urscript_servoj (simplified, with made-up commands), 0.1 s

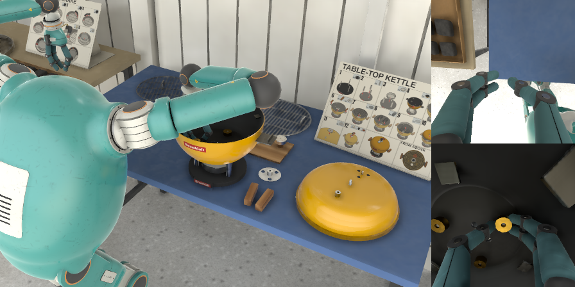R joints 113 81 -87 135 -85 79 167, 373 -209 120, 1 -4 -100, -2 100 -4, 20, tips 0 -20 145, 12 17 146, -12 17 147. L joints 96 111 -53 123 -66 95 -48, 370 368 251, 0 -1 -100, 2 -100 1, 14, tips 0 16 145, 12 -15 146, -12 -15 146. Torso joints 404. Base. Camera -687 -912 987, 71 42 -57, 51 -86 -1
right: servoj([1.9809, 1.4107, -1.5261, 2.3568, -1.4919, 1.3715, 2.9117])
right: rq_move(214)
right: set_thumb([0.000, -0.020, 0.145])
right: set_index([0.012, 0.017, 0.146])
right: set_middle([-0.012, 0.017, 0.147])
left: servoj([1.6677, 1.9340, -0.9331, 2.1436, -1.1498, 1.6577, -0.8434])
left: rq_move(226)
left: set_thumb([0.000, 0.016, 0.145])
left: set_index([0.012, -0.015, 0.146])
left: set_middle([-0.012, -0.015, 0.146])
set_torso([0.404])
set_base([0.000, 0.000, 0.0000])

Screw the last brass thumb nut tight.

right: servoj([1.9732, 1.4058, -1.5209, 2.3560, -1.4965, 1.3773, 2.6537])
right: rq_move(208)
right: set_thumb([0.000, -0.022, 0.145])
right: set_index([0.012, 0.019, 0.146])
right: set_middle([-0.012, 0.019, 0.147])
left: servoj([1.6661, 1.9330, -0.9346, 2.1439, -1.1512, 1.6562, -0.8429])
left: set_thumb([0.000, 0.017, 0.145])
left: set_middle([-0.012, -0.016, 0.146])
set_base([0.000, 0.000, 0.0003])
